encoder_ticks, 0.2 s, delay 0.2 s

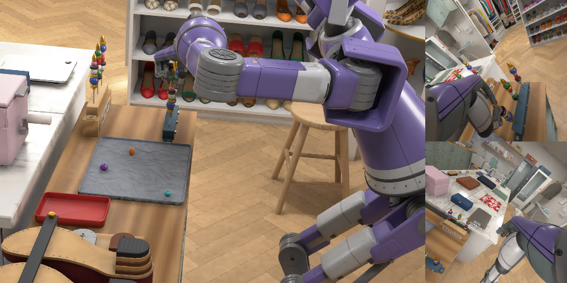R joints 149 58 -68 88 -96 103 -152, 517 -324 421, 0 0 -100, 100 0 0, 96, tips 15 -12 123, 21 106 124, 4 106 125, -13 107 122. L joints 128 24 -92 108 68 -61 47, 506 -74 148, 2 -1 -100, -73 69 -2, 0, tips 18 -36 107, 19 -57 108, 7 -45 62, -10 -43 55. Torso joints 350. Base. Camera 343 1640 879, 2 -89 -46, -99 -7 9
3745,2714,1271,3049,959,3221,317,96,15,-12,123,21,106,124,4,106,125,-13,107,122,3500,2324,1007,3274,2821,1355,2585,0,18,-36,107,19,-57,108,7,-45,62,-10,-43,55,350,0,0,2048

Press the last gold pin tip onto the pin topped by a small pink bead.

3744,2714,1271,3050,959,3221,317,96,15,-12,123,21,106,124,4,106,125,-13,107,122,3505,2324,1012,3273,2829,1350,2582,6,18,-31,107,18,-60,109,7,-44,63,-10,-43,55,350,0,0,2048
